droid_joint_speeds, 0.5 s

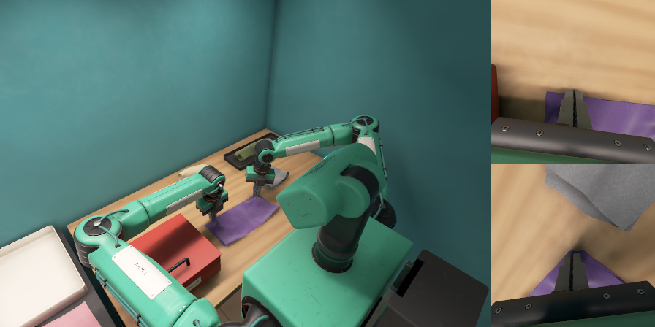R joints 106 60 -113 117 93 -72 97, 517 -280 21, 6 10 -99, -66 -74 -11, 2. L joints 93 12 -97 98 -94 79 -95, 536 -67 22, 10 -7 -99, -4 -100 6, 2. Torso joints 544. Base. Camera -63 374 841, 56 -56 -61, -69 -72 3

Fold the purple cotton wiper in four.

[-0.01, 0.00, 0.00, 0.00, 0.00, 0.00, -0.01, 0.89, 0.00, 0.01, 0.00, 0.01, 0.00, 0.00, -0.01, 0.89, 0.000, 0.000, 0.000, 0.000]
